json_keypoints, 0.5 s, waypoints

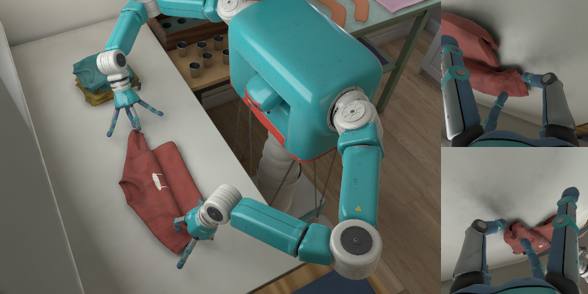R 455 -220 815, 1 54 -84, 1 84 54, 37, tips 0 -26 123, 90 0 114, 0 25 123, -90 0 114. L 486 202 819, 31 -30 -90, -65 63 -43, 37, tips 0 25 123, 97 0 108, 0 -25 123, -93 0 111. Base. Camera 662 646 1799, -32 -52 -79, -86 51 1
{"right": {"points": [454.2, -285.3, 915.9, 454.9, -244.5, 799.5, 455.6, -196.2, 830.6], "thumb": [0.0, -26.3, 123.4], "index": [89.9, 0.0, 113.9], "middle": [0.0, 24.6, 123.0], "ring": [-89.6, 0.0, 114.1]}, "left": {"points": [449.3, 238.1, 927.3, 467.5, 220.4, 806.7, 504.3, 184.4, 830.9], "thumb": [0.0, 25.1, 123.0], "index": [96.5, 0.0, 108.3], "middle": [0.0, -25.1, 122.7], "ring": [-93.1, 0.0, 111.4]}, "base": [0.0, 0.0, 0.000]}

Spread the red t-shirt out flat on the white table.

{"right": {"points": [459.5, -274.5, 961.1, 463.2, -246.0, 841.2, 456.6, -195.8, 866.3], "thumb": [0.0, -25.1, 123.4], "index": [93.5, 0.0, 110.5], "middle": [0.0, 24.7, 123.2], "ring": [-94.8, 0.0, 109.5]}, "left": {"points": [466.0, 221.5, 984.9, 466.3, 211.5, 862.0, 516.9, 190.2, 877.0], "thumb": [0.0, 25.4, 123.0], "index": [96.4, 0.0, 108.4], "middle": [0.0, -25.8, 122.5], "ring": [-95.9, 0.0, 108.3]}}
